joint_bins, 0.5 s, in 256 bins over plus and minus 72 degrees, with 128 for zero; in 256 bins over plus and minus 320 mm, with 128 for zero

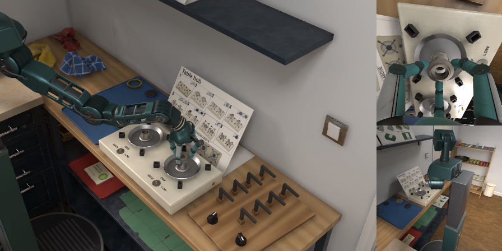R joints 58 56 54 21 -75 148, 442 -506 126, 0 0 -100, -91 42 0, 52, tips 0 -33 152, 31 18 152, -30 17 152. Torso joints 689. Base. Camera -404 -1516 1343, 51 59 -63, 76 -66 0

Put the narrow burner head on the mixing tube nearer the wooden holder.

128 127 124 129 133 126 64 128 128 128 128 128 128 128 128 128 128 128 128 128
